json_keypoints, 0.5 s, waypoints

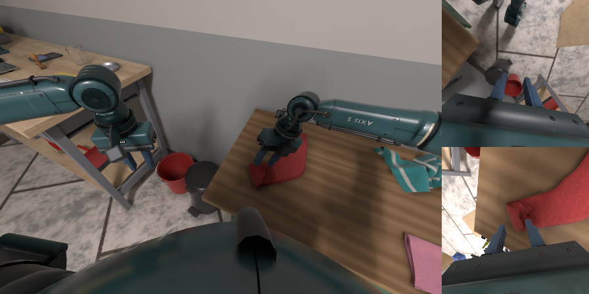R 449 -77 872, -10 26 -96, 29 -92 -28, 42. L 334 252 949, 0 0 -100, -27 96 0, 34. Base. Camera 108 12 1295, 67 10 -73, 15 -99 0
{"right": {"points": [460.4, -108.7, 987.4, 439.9, -49.0, 880.7, 457.8, -105.7, 863.5]}, "left": {"points": [333.9, 251.9, 1068.6, 326.4, 278.2, 948.7, 340.8, 226.3, 948.5]}, "base": [0.0, 0.0, 0.000]}

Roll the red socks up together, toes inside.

{"right": {"points": [436.0, -27.4, 991.2, 431.4, -15.5, 867.9, 450.0, -73.9, 877.1]}, "left": {"points": [334.0, 252.1, 1068.6, 326.5, 278.3, 948.6, 340.9, 226.4, 948.5]}, "base": [-0.1, -0.2, 0.000]}
